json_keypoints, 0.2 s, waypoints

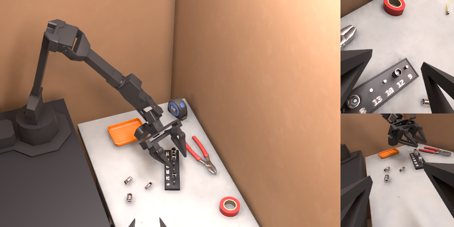R 261 -40 916, 34 94 -10, 94 -33 7, 66. L 430 173 882, 28 -71 -65, -90 -43 7, 63. Camera -40 -870 2215, 28 65 -70, 93 -36 3
{"right": {"points": [220.0, -152.3, 928.6, 220.3, -25.7, 913.5, 301.1, -54.4, 919.2]}, "left": {"points": [396.2, 257.5, 960.2, 392.8, 155.1, 885.1, 468.0, 190.6, 879.6]}}

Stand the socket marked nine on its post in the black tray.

{"right": {"points": [220.0, -152.2, 928.7, 220.2, -25.6, 913.6, 301.1, -54.3, 919.2]}, "left": {"points": [396.7, 257.3, 958.4, 410.4, 163.0, 882.1, 451.2, 182.1, 879.1]}}
